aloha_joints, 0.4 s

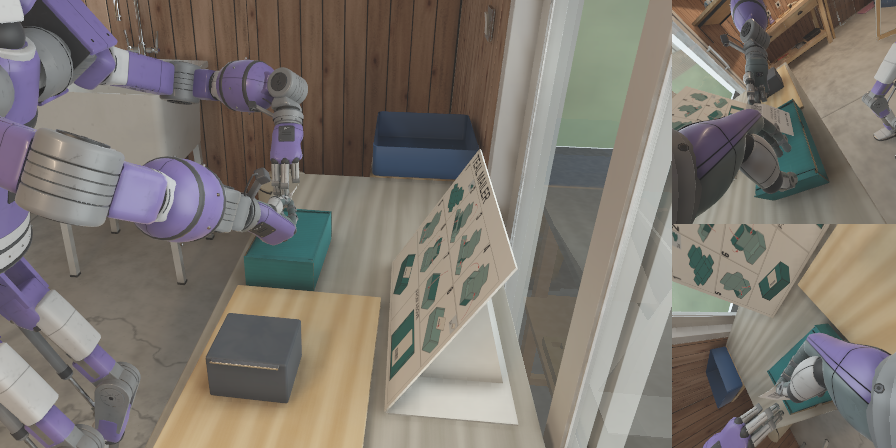R joints 112 28 -120 103 -3 -11 -130, 502 112 163, 3 100 0, 55 -2 -84, 0, tips 14 44 124, 17 52 125, 6 45 63, -10 43 56. L joints 63 60 -38 96 99 -77 -61, 463 261 122, 2 1 -100, -14 99 1, 31, tips 15 -24 124, 24 -70 125, 7 -70 125, -10 -40 66. Torso joints 448. Base. Camera 700 -872 646, -9 88 -47, 99 11 1
[1.106, 1.048, -0.667, 1.671, 1.722, -1.349, -1.060, 0.32, 0.015, -0.024, 0.124, 0.024, -0.070, 0.125, 0.007, -0.070, 0.125, -0.010, -0.040, 0.066, 1.959, 0.488, -2.096, 1.803, -0.045, -0.194, -2.272, 0.00, 0.014, 0.044, 0.124, 0.017, 0.052, 0.125, 0.006, 0.045, 0.063, -0.010, 0.043, 0.056, 0.448, 0.000, 0.000, 0.000]

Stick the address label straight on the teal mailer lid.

[1.105, 1.048, -0.667, 1.670, 1.723, -1.348, -1.060, 0.32, 0.015, -0.024, 0.124, 0.024, -0.070, 0.125, 0.006, -0.070, 0.126, -0.010, -0.040, 0.066, 1.966, 0.491, -2.100, 1.812, -0.046, -0.195, -2.274, 0.00, 0.021, 0.054, 0.120, 0.018, 0.042, 0.121, 0.006, 0.045, 0.062, -0.010, 0.044, 0.056, 0.448, 0.000, 0.000, 0.000]
